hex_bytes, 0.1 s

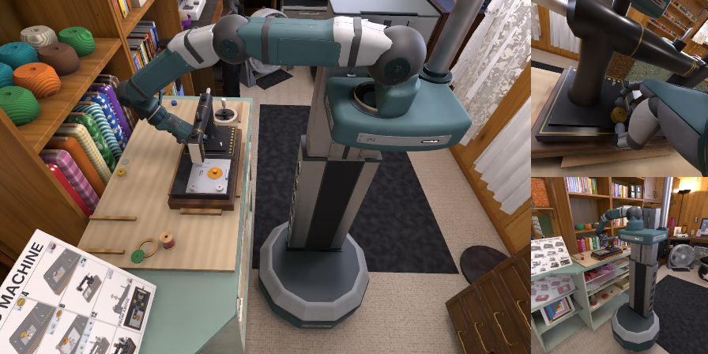R -220 654 711, 18 96 21, 87 -6 -48, 14, tips 7 26 107, 28 66 108, 6 44 70. Base. Camera 1606, 2 75 66, 100 -2 0

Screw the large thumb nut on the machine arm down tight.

800800800800800800F1E8288307F97E87D37F3800800800800800800
